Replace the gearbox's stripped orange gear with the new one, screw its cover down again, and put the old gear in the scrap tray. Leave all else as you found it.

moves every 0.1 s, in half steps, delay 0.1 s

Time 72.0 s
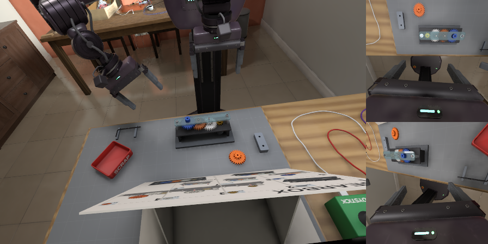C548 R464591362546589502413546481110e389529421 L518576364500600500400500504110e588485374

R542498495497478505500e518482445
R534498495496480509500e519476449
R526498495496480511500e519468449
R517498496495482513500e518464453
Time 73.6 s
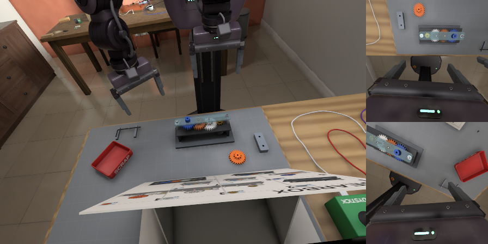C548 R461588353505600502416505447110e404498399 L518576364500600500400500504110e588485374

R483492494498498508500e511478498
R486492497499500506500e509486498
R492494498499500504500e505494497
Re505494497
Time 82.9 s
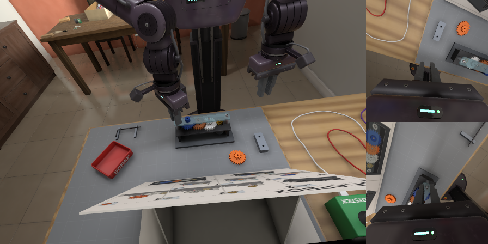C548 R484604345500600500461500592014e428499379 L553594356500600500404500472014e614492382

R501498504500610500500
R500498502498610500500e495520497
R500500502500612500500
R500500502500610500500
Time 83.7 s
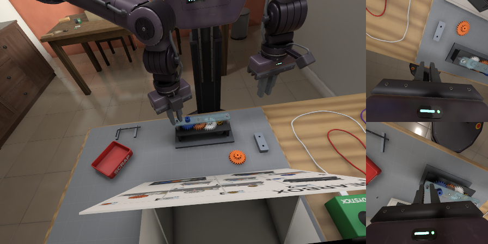C548 R484604345500600500596500529014e424507378 L552594356500600500404500472014e614492382

R500498502500610500500
R502498502500610500500e505502497
R500500502500610500500e507496497
R500498502500610500500e507496497
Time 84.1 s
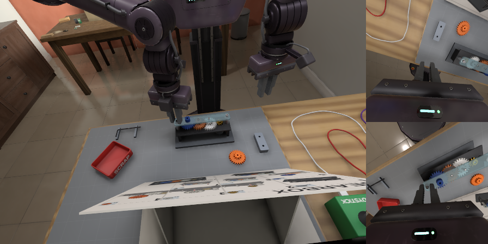C548 R484604345500600500586500448014e424507378 L552594356500600500404500472014e614492382

R499498504500610500500e507498497
R499498504500610500500
R500500502500610500500e505502497
R500500502500610500500e502498498
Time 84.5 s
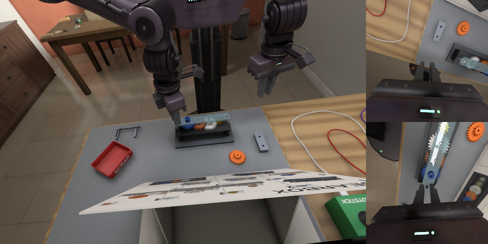C548 R484604345500600500519500402014e424507378 L553594356500600500404500472014e614492382

R500498502498610500500e502504498
R499498504500610500500e502502498
R500498502500610500500e505502497
R500498502500610500500e505502497
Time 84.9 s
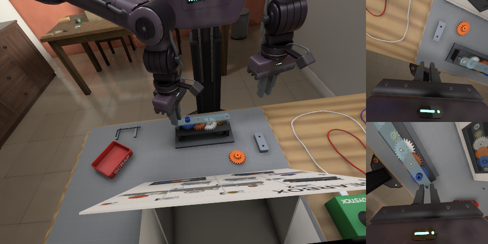C548 R484604345500600500440500420014e424507378 L553594356500600500404500472014e614492382

R500500502500604500500e502498498
R500498502500564500500
R500498502500522500500
hold
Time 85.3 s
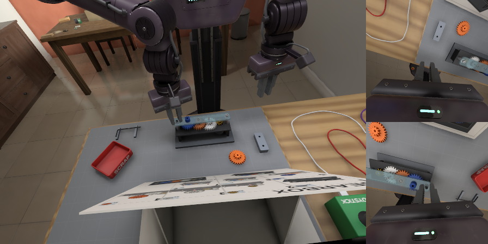C548 R484604345500600500405500468014e424507378 L553594356500600500404500472014e614492382

hold
R500500502500500500486
hold
hold
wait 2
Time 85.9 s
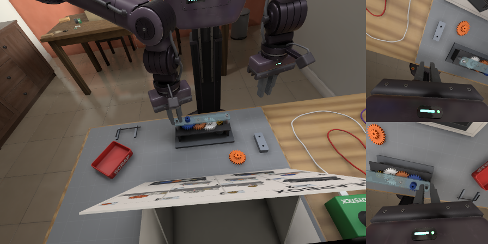C548 R484604345500600500405500468008e424507378 L553594356500600500404500472014e614492382

hold
R500498502500474500500
R500498502500430500500
R500498502500400500500e508478500
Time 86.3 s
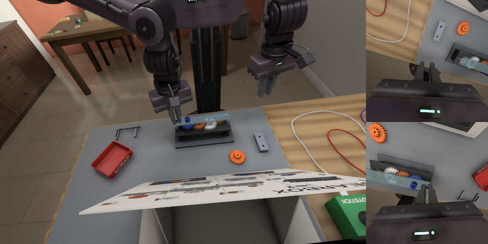C548 R484604345500600500411500454007e424506378 L553594356500600500404500472014e614492382

R500498502500392500500
R498498502500390500500e512474501
R498498502500390500500
R498498502500390502500
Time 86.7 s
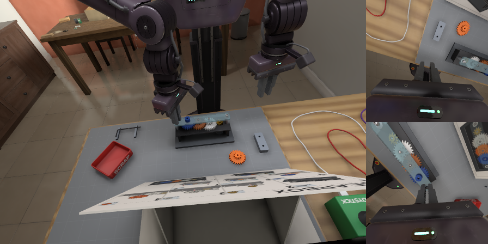C548 R484604345500600500473500404007e427501379 L553594356500600500404500472014e614492382

R498498502498390502500e514474501
R498498502500390500500
R498498502500390500500
R498498502500390500500e506494499
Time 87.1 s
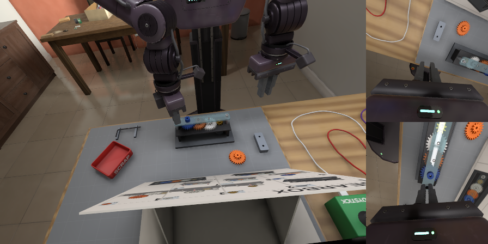C548 R484604345500600500553500415007e429496379 L553594356500600500404500472014e614492382

R498498502500390500500e502502498
R498498502500390500500e500504498
R500498502498390500500
R500498502498390500500e502500498
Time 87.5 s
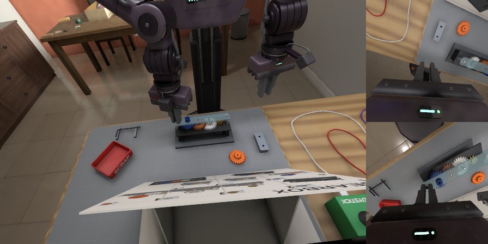C548 R484604345500600500599500483007e429495379 L553594356500600500404500472014e614492382

R500498502500390500500
R500498502500390500500e503506497
R500498502500390500500
R500498502500390500500e500506498
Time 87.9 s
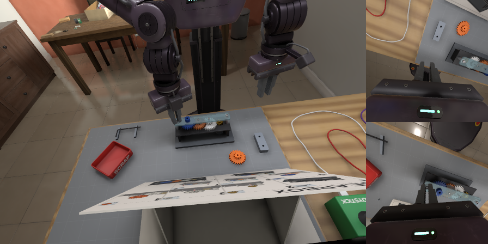C548 R484604345500600500579500562007e430495379 L553594356500600500404500472014e614492382

R500498502500390500500
R500498502500390500500e500504498
R500498502500390500500
R500498502500390500500e503506497
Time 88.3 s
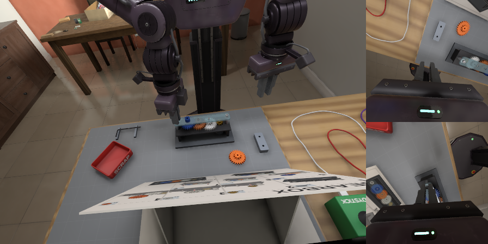C548 R484604345500600500507500600007e430495379 L553594356500600500404500472014e614492382

R500498502500388500500
R500498502500390500500
R500498502500390502500
R500498502500414502500
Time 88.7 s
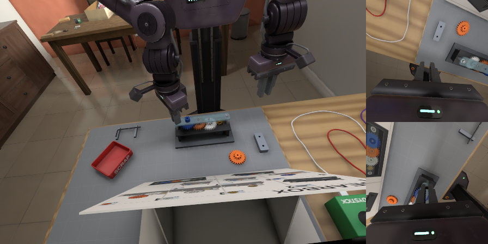C548 R484604345500600500431500572007e431492379 L553594356500600500404500472014e614492382

R500498502500460500500
R500498502500490500500
hold
hold
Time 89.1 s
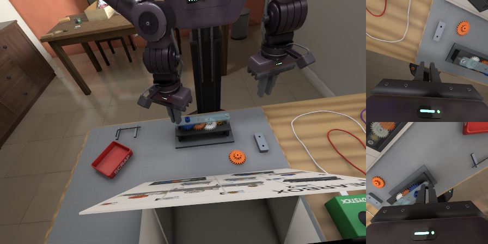C548 R484604345500600500413500549007e432491380 L553594356500600500404500472014e614492382

R500498502500500500514
R500498502500500500507
hold
hold
R500498502500526500500
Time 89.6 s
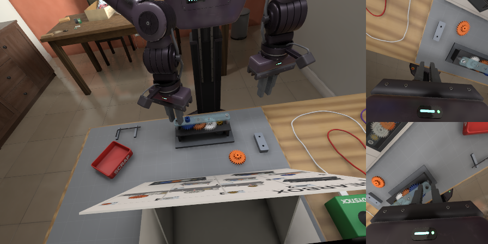C548 R484604345500600500413500549014e432491380 L553594356500600500404500472014e614492382

R500498502500570500500
R499500504500600500500
R500500502500608500500
R500500502500610500500
